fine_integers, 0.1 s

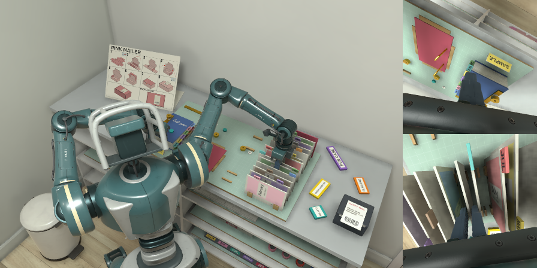R -26 -586 133, 1 0 -100, 49 -87 0, 9. L 332 -222 146, 9 -41 -91, 76 62 -20, 0. Base. Camera -722 157 1233, 64 -34 -69, -47 -88 1
-2575,-58638,13337,-30369,-7976,-120,865,33159,-22211,14645,11723,25838,-4996,0,0,0,0

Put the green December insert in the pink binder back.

-2715,-58688,12759,-30383,-7991,-108,933,33159,-22209,14628,11722,25842,-5001,0,-9,8,-1
